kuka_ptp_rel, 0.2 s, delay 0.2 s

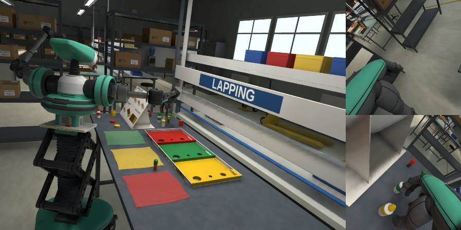R joints 75 85 -70 72 120 -66 -58, 478 -541 965, 0 1 -100, 80 60 0, 52, tips 15 14 124, 24 81 125, 6 81 125, -10 40 66, -21 39 59. L joints 108 60 -45 98 80 -114 31, 438 320 1311, 0 0 -100, -100 0 0, 96, tips 15 12 123, 21 -106 124, 4 -106 125, -13 -107 122, -28 -104 102. Torso joints 262. Base. Camera -1391 -711 1491, 96 5 -27, 8 -99 11

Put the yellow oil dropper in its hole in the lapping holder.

R: PTP_REL {A1 -2.24, A2 -0.61, A3 -0.75, A4 -1.02, A5 2.25, A6 2.16, A7 -2.93}
R: GRIP(48.1)
R: SET_index({index_x 0.0, index_y -1.1, index_z 0.0})
R: SET_middle({middle_x 0.0, middle_y -1.1, middle_z 0.0})
R: SET_ring({ring_x 0.0, ring_y 0.0, ring_z 1.5})
R: SET_little({little_x -1.0, little_y 0.0, little_z -0.2})
